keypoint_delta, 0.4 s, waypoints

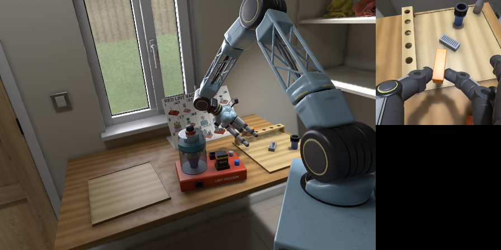R 221 567 1186, 69 70 16, 16 8 -98, 15, tips 0 -20 175, 30 95 176, 0 18 177, -30 105 172. Base. Camera 699, -4 40 92, 99 10 0

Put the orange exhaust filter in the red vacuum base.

R487470529513500406490497436t500510496i500501499m500484494r500503498 B500500500
